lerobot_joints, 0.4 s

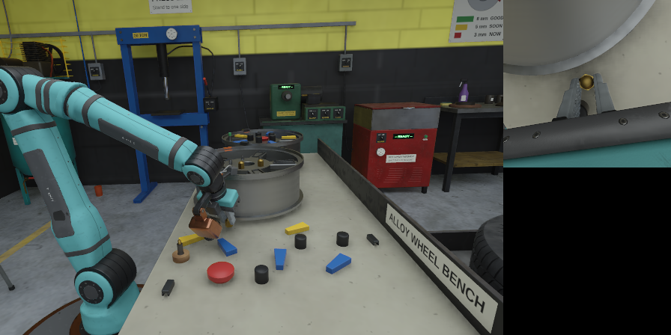R joints 70 -20 137 31 60 89, 282 -319 31, 46 5 -88, 11 -99 0, 20. Base. Camera -382 -809 435, 82 49 -28, 51 -86 -3
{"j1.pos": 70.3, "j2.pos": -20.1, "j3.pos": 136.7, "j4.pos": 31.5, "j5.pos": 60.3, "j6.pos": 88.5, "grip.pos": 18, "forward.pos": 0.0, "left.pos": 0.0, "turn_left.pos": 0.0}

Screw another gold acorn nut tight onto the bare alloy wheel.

{"j1.pos": 77.1, "j2.pos": -15.6, "j3.pos": 133.0, "j4.pos": 31.4, "j5.pos": 62.8, "j6.pos": 82.1, "grip.pos": 0, "forward.pos": 0.0, "left.pos": 0.0, "turn_left.pos": 0.0}
